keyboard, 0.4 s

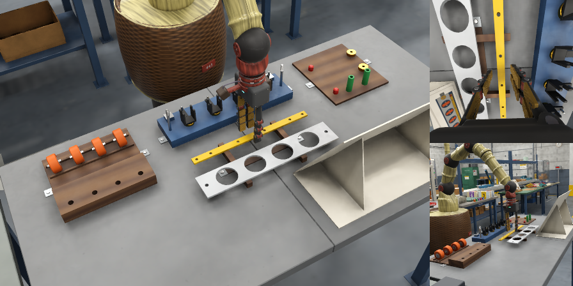R 51 939 912, 0 100 0, -47 0 88, 46. Camera 992, -4 73 68, 100 5 0

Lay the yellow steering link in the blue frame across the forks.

> d1 f11 x14
